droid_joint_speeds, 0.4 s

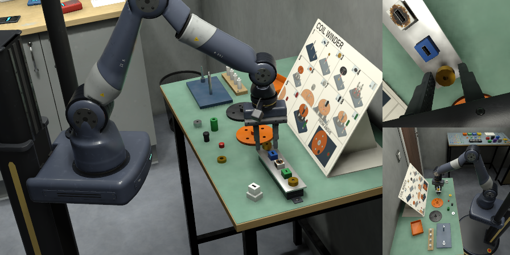R joints -6 39 86 0 55 -94, 524 51 52, 0 0 -100, -98 -18 0, 36. Torso joints 494. Base. Camera 694 -1389 968, -22 84 -50, 98 19 -10

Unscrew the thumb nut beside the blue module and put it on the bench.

[0.00, 0.00, 0.00, 0.00, 0.00, 0.00, 1.00, 0.000, 0.000, 0.000, 0.000]
